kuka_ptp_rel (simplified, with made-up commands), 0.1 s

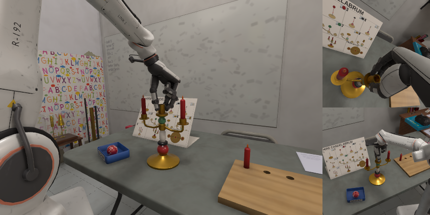R joints -35 5 101 -40 63 29, 545 278 264, -15 -5 -99, 99 -3 -15, 21, tips 21 43 177, 34 86 178, 8 85 177, -14 61 80, -31 59 72. Torso joints 419. Base. Camera 127 -311 378, 57 81 -16, 81 -58 -3

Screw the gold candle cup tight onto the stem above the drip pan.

PTP_REL {A1 -1.20, A2 2.17, A3 -2.68, A4 -4.36, A5 7.26, A6 8.22}
GRIP(6.6)
